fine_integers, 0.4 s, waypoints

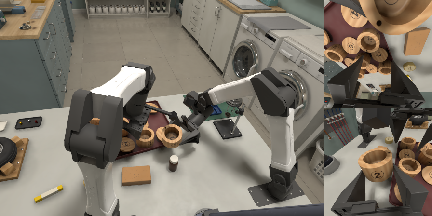R 294 27 111, -43 82 -38, 87 49 8, 74. L 340 140 119, 14 17 -97, -87 49 -4, 75. Camera -159 224 690, 71 -22 -67, -24 -97 6
29434,2656,11106,-9845,-17904,-7559,7411,33995,14018,11918,-14875,25227,1134,7500

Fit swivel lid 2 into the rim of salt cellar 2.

29433,2657,11095,-9845,-17907,-7561,6815,35711,21411,8439,-20392,21907,3332,7500
